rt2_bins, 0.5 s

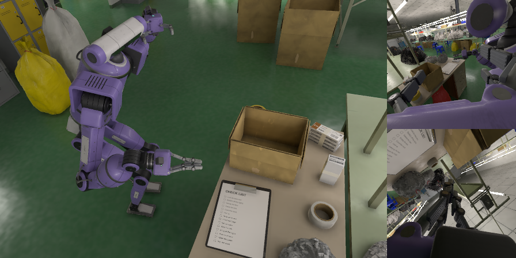R 535 -379 239, 97 16 -17, 2 67 75, 4. L 273 210 490, 41 -91 -7, -91 -41 3, 128. Camera 673 -983 1017, -16 70 -69, 99 15 -7

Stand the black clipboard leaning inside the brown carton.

0 156 120 76 173 164 90 242 128 128 128 128 128 128 0
